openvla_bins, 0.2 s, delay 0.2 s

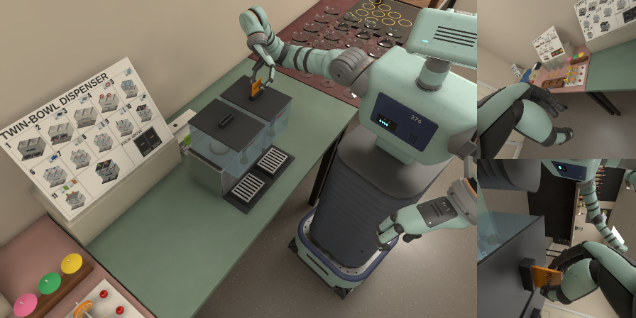R 60 -231 1046, -40 91 14, 79 41 -45, 22, tips 13 22 104, 20 57 105, 6 56 105. L 252 128 537, -1 63 78, 98 -15 13, 26, tips 13 -20 105, 20 -58 105, 5 -59 105. Base. Camera 1807, 1 -62 -78

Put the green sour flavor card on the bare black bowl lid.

125 121 116 128 128 128 70 128 128 128 128 128 128 128 128 128 128 128 128 128 128 128 83 128 128 128 128 128 128 128 128 128 128 128 128
